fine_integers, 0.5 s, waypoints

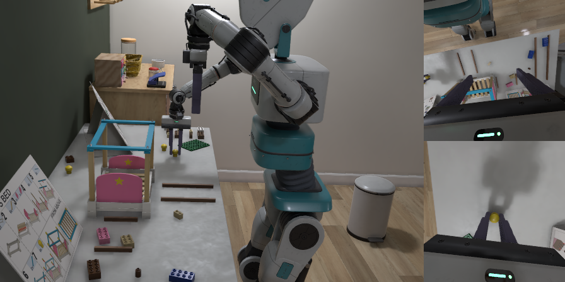R 420 -458 26, 0 0 -100, 100 4 0, 26. L 341 152 418, 0 0 -100, 0 100 0, 128. Base. Camera 350 1504 772, -4 -94 -33, -100 3 6
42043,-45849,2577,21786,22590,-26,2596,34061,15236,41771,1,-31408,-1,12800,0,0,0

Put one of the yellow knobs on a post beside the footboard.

42695,-44007,8712,20435,23881,-8,0,34050,15243,41775,2,-31406,-4,12800,-2,2,0
